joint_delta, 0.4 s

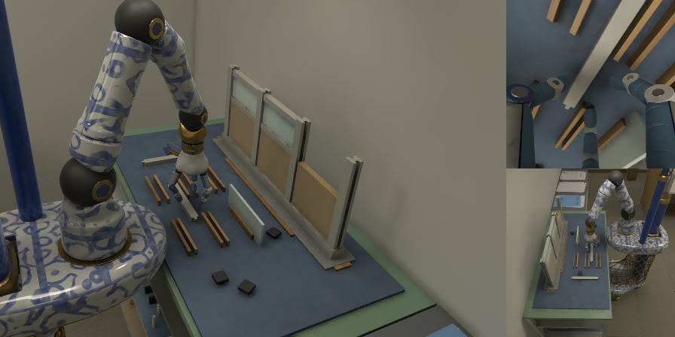R joints -21 20 9 132 -6 29 34, 353 160 62, 0 0 -100, 100 0 0, 53, tips 0 -34 147, 30 17 146, -30 17 146. Torso joints 584. Base. Camera -46 -853 818, 43 74 -51, 89 -46 9

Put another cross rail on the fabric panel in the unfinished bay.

R486555483505482440515488t500507500i494497500m506497500 B500500500
